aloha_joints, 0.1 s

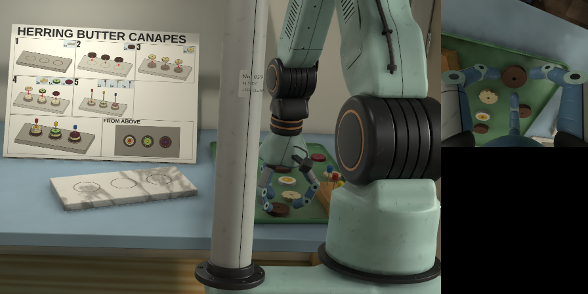R joints -9 26 126 -3 20 -65, 359 62 21, -1 0 -100, 23 97 0, 52, tips 0 -34 135, 30 17 135, -30 17 135. Torso joints 270. Base. Camera -916 326 604, 93 -11 -34, -9 -99 7
[-0.159, 0.448, 2.207, -0.061, 0.353, -1.126, 0.37, 0.000, -0.034, 0.135, 0.030, 0.017, 0.135, -0.030, 0.017, 0.135, 0.270, 0.000, 0.000, 0.000]

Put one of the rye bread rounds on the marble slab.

[-0.160, 0.462, 2.204, -0.062, 0.340, -1.123, 0.37, 0.000, -0.034, 0.136, 0.029, 0.018, 0.135, -0.029, 0.017, 0.135, 0.270, 0.000, 0.000, 0.000]
